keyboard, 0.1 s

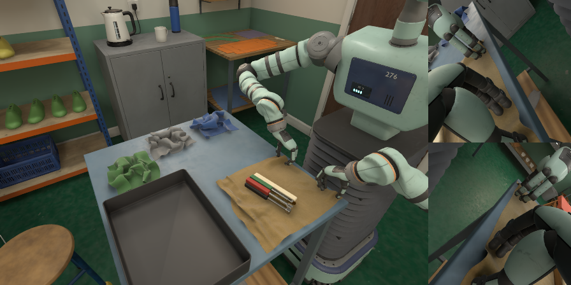R 250 564 641, 1 100 -1, 55 -1 -84, 34, tips 12 6 104, 18 53 105, 4 52 105. L 348 564 503, -1 100 2, 62 2 -78, 32, tips 12 -6 104, 18 -51 106, 3 -51 105. Base. Camera 576, -1 60 80, 100 1 0

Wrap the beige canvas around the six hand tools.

R> d1 s1 x7 index 0 -2 0 middle 0 -1 0 L> a1 w1 x7 index 0 2 0 middle 0 1 0
